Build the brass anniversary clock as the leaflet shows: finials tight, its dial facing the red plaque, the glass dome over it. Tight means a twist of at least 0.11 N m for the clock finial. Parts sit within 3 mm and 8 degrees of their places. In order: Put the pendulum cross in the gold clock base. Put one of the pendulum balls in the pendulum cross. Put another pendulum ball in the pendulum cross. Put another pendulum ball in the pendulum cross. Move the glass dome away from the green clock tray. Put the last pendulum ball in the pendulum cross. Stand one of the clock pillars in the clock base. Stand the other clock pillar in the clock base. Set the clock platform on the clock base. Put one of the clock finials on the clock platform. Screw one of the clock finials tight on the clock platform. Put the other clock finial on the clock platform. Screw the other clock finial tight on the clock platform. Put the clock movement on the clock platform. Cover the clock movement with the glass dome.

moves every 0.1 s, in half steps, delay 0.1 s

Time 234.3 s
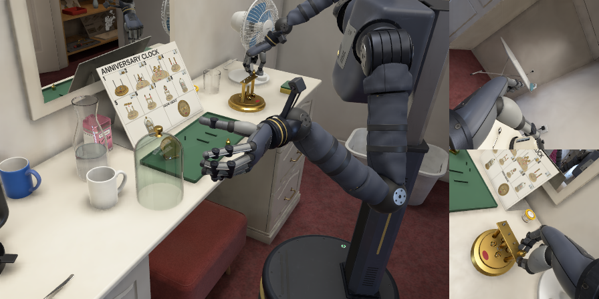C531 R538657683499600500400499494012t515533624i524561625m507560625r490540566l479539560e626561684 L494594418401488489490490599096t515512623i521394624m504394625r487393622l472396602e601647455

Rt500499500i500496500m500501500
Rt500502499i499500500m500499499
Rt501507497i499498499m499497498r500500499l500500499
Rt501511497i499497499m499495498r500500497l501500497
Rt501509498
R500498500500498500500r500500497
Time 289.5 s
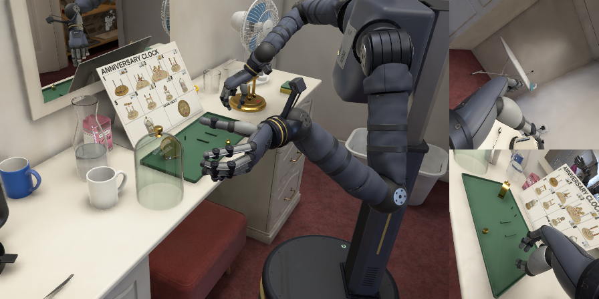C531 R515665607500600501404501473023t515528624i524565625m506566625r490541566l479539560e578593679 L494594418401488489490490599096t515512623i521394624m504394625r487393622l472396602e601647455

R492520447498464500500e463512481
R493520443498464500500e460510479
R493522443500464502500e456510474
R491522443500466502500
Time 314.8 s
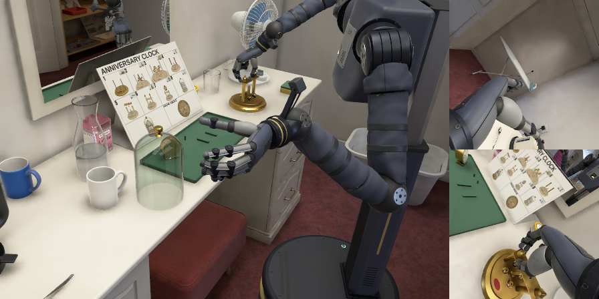C531 R528657664500600500400500493023t515527624i524565626m507566625r490540566l479539559e618568686 L494594418401488489490490599096t515512623i521394624m504394625r487393622l472396602e601647455

Ri500493500m500495500
Rt500504501i500493500m500494500
Rt500506500i500493500m500494500
Rt500506500i500498500m500494500
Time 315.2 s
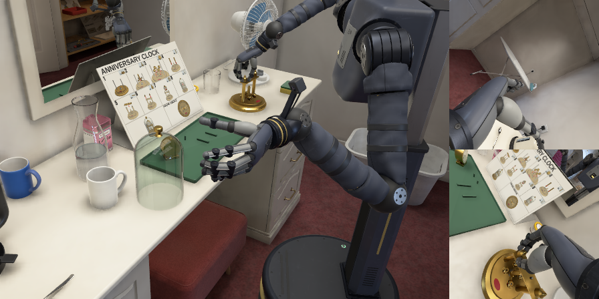C531 R528657664500600500400500493012t515532625i524559626m507560626r490540566l479539559e618568686 L494594418401488489490490599096t515512623i521394624m504394625r487393622l472396602e601647455

Rt500507499i499499499m500500499
R502500500t500506498i499495498m499497498
Rt501510496i498492497m499495497r500501498l500500498
Rt501513495i498489497m499491497r500500497
Rl501500497
R502500500500516500500t501513496m500493497r500500497
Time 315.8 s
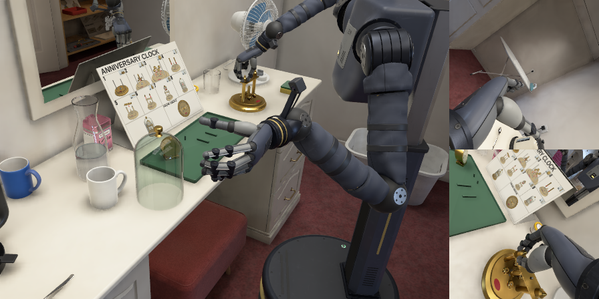C531 R528657664500600500400500493009t515534624i524557626m506559625r490540564l479539557e618568686 L494594418401488489490490599096t515512623i521394624m504394625r487393622l472396602e601647455

R502500500500540498500r500500497l501501498
R502500500500554500500l500500498
R502500500500564500500r500500497l500500498
R500500498500580500500
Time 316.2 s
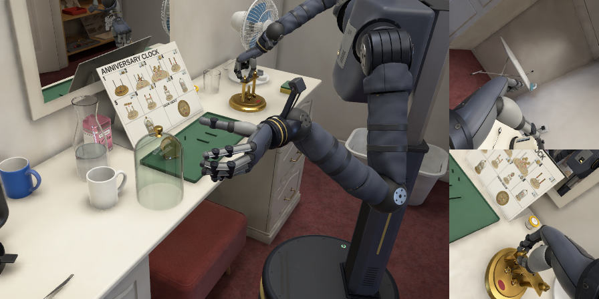C531 R528657664500600500403500523007t513535624i524556626m507559625r490540561l479540555e616571686 L494594418401488489490490599096t515512623i521394624m504394625r487393622l472396602e601647455

R500500498500594500500t504512496r500501497l500501498
R500498500502598500500
R500498500502600498500
R500500498500600498500r500501499l500501498
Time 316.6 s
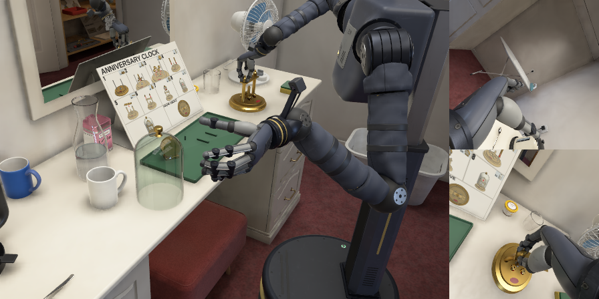C531 R527657664500600500439500580007t514535624i524556626m507558625r490541558l479540553e604582686 L494594418401488489490490599096t515512623i521394624m504394625r487393622l472396602e601647455

R500500498500598498500e417554483
R500498498500598498500
R498498500500598498500r499501499
R498500500500598500500
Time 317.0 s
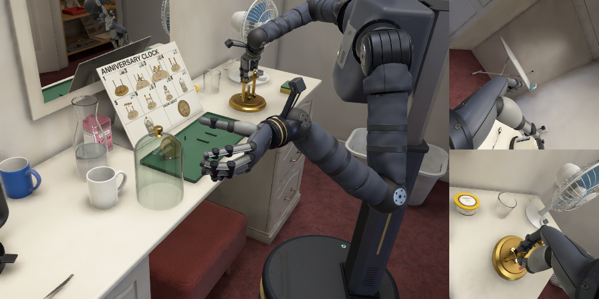C531 R527657664500600499509501600007t514535624i524556626m506558625r490541557l478541551e588593682 L494594418401488489490490599096t515512623i521394624m504394625r487393622l472396602e601647455

R500498498500582500500t503508498i499495498m500496498r500501500e452520480
R500498498500544498500t501501500i500499500m500499500r501500500
Rt500499500i500501500m500501500
R500498500500502500500t500498500i500503500m500503500r500499500
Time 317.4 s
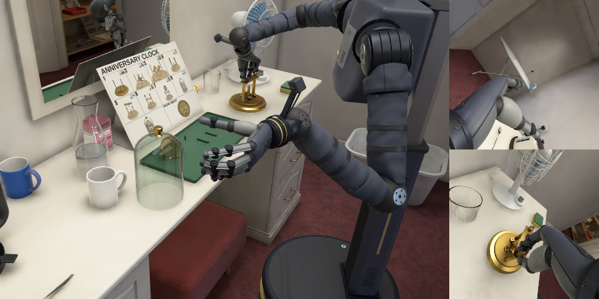C531 R527657664500600500554500584009t514534624i525557626m507559625r490542557l478541551e582595680 L494594418401488489490490599096t515512623i521394624m504394625r487393622l472396602e601647455

Rt500497500i500504500m500504500
Rt500494500i499508500m500506500r500499502l500499501
Rt501494500i499509499m500505500r500498503l500499503
Rt501496500i499506499r500499506
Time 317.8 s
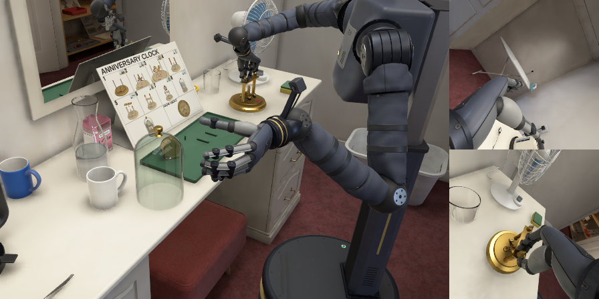C531 R527657664500600500554500584019t514530624i524563626m507564625r491541558l478541551e581595680 L494594418401488489490490599096t515512623i521394624m504394625r487393622l472396602e601647455

Rt501499500l501499506
Ri500499500r500499503
R500500500500484500500i500499500r500500502l500500503
R502500500500446500500r500500502l500500502
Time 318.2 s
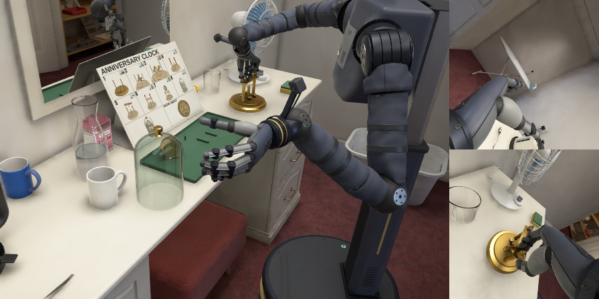C531 R527657664500600500553500585024t514527624i524567625m507566625r491539563l479539557e582595680 L494594418401488489490490599096t515512623i521394624m504394625r487393622l472396602e601647455

R502500500500416500500l500500502
R504500500500404500500r500500502
R504500500500402500500
R502500500500402502500r499501501
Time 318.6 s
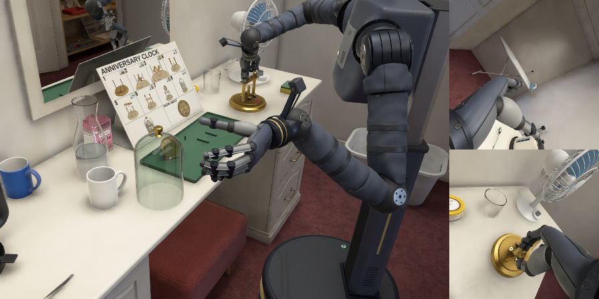C531 R527657664501600500494500600024t515527624i524566625m507566625r491540565l479539559e594588685 L494594418401488489490490599096t515512623i521394624m504394625r487393622l472396602e601647455

R500498500498402502500
R502498500498402500500
R502498502500402500500
R502500502500402502500
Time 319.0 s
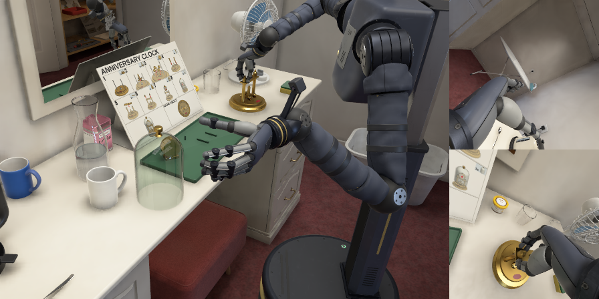C531 R528657664501600500428501570024t515527624i524566625m507566625r490540566l478539560e610576687 L494594418401488489490490599096t515512623i521394624m504394625r487393622l472396602e601647455

R500500502498408502500
R502500502498424502500
R500498502498438502500
R498498502498446500500
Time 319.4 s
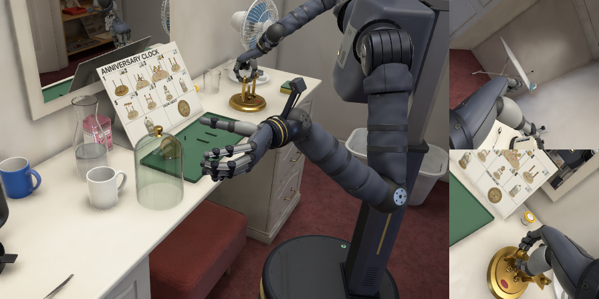C531 R528658664501600501401501514024t515527624i524566625m507566625r490540566l478539560e617569686 L494594418401488489490490599096t515512623i521394624m504394625r487393622l472396602e601647455

R498498504500464502500
R498498502500486502500
hold
R500500500t500504500i500497500m500496500
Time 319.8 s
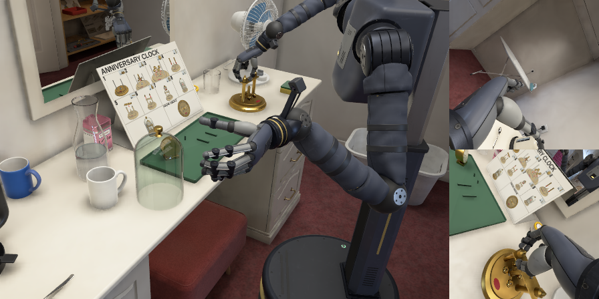C531 R528657664500600500400500493024t515527624i524566625m507566625r490540566l478539560e618568686 L494594418401488489490490599096t515512623i521394624m504394625r487393622l472396602e601647455

Rt500505500i500495500m500495500
Rt500505500i500495500m500495500
Rt500505500i500495500m500495500
Rt500504500i500495500m500495500
